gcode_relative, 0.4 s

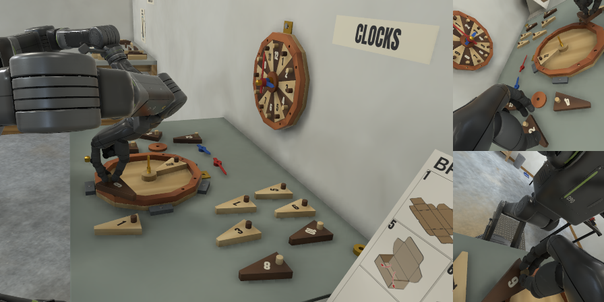R 320 -185 77, -6 8 -100, -91 41 9, 4, tips 16 36 124, 24 55 125, 6 55 125, -10 43 56, -22 42 51. L 416 198 122, 0 0 -100, -64 77 0, 33, tips 15 -23 125, 24 -71 125, 6 -70 125, -10 -40 66, -21 -39 59. Base. Camera 276 -943 455, 36 85 -39, 93 -36 5

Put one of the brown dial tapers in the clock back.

T1 G91 G1 X-4.3 Y59.6 Z0.5 A1.4 B1.2 C37.4 S0.0
T2 G91 G1 X0.4 Y1.1 Z-0.4 A-0.1 B0.1 C0.0 S32.6
